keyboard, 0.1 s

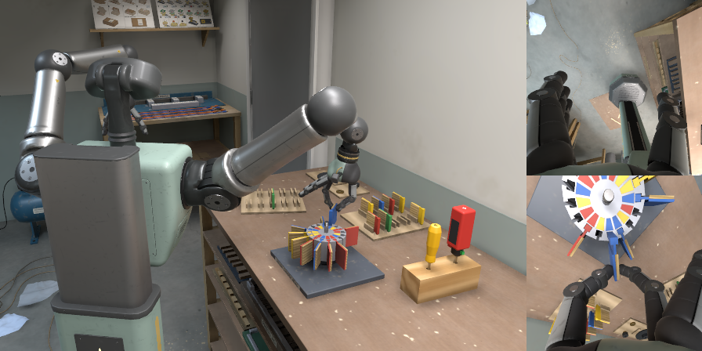R 211 523 1146, -15 99 5, -91 -16 39, 3, tips 0 -9 145, 23 104 128, 0 12 147, -23 104 128. L -523 399 1568, 0 100 0, 99 0 -13, 126, tips 0 76 145, 23 -74 147, 0 -74 147, -23 -74 147. Base. Camera 678, 0 35 94, 100 1 0

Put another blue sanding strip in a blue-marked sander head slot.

R> f10 x3
